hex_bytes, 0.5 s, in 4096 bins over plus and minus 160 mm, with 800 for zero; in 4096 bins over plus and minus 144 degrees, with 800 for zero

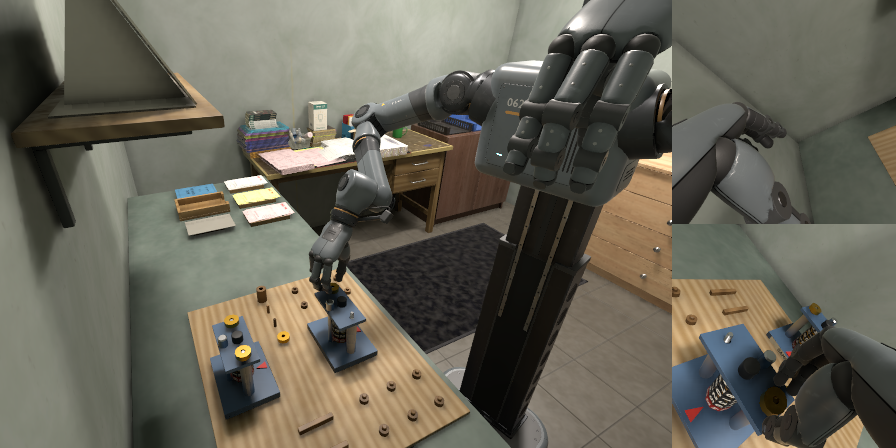R -2 520 671, 0 100 0, -61 0 -79, 33, tips 17 21 124, 26 70 125, 6 70 124, -13 40 66. L 192 88 298, 0 100 0, 76 0 65, 96, tips 17 13 122, 29 -106 123, 6 -107 125, -18 -107 121. Base. Camera 674, 1 48 88, 100 -1 0

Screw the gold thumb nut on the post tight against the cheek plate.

7F08018148038005B0AE7800800800800800800800800800800800800800800800800800800000800800800800800800800800800800800800800800801
